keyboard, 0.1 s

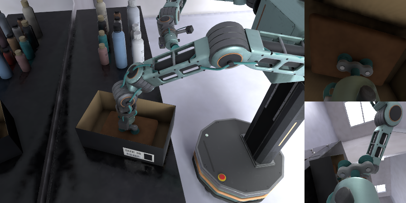R 84 520 708, 14 2 -99, -1 -100 -2, 40. L -87 719 515, 0 100 0, 97 0 -26, 0. Camera 1610, 0 74 67, 100 0 0

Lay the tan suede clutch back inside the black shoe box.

-
